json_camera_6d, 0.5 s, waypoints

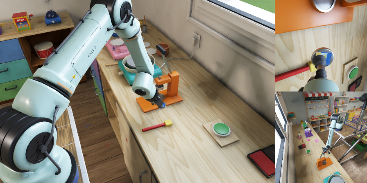R 116 70 1073, 48 50 72, 71 -71 2, 0. Camera 809, -5 -77 -63
{"arm": {"position": [0.116, 0.070, 1.073], "rotation": [-0.518, -0.501, 0.693, 0.708, -0.706, 0.020], "gripper": 0.000}}

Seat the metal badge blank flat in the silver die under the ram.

{"arm": {"position": [0.076, 0.031, 1.141], "rotation": [-0.399, -0.559, 0.727, 0.699, -0.699, -0.153], "gripper": 0.000}}
